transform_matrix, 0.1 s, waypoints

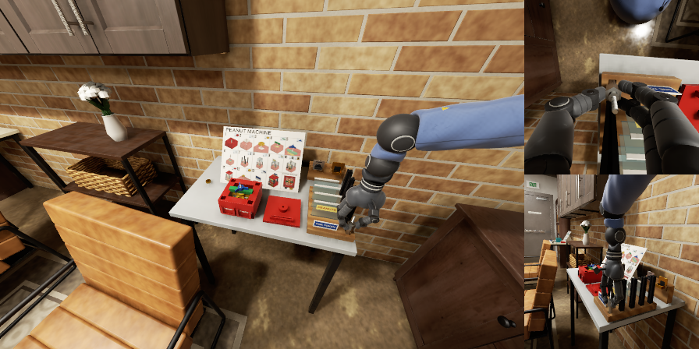R 560 -304 56, 1 0 -100, 17 99 0, 14, tips 0 -19 176, 15 20 179, -15 15 177. Base. Head 4 37. Camera 135 -8 586, 80 6 -60, 7 -100 -1
matrix: -0.986 0.168 0.008 0.560 0.168 0.986 0.001 -0.304 -0.008 0.002 -1.000 0.056; gripper: 0.014; thumb: 0.000 -0.019 0.176; index: 0.015 0.020 0.179; middle: -0.015 0.015 0.177
base: 0.000 0.000 0.000
head: 0.071 0.648

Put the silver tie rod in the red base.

matrix: -0.985 0.174 -0.001 0.561 0.174 0.985 -0.006 -0.301 0.000 -0.006 -1.000 0.089; gripper: 0.000; thumb: 0.000 -0.006 0.171; index: 0.015 0.006 0.174; middle: -0.015 0.008 0.174
head: 0.067 0.650
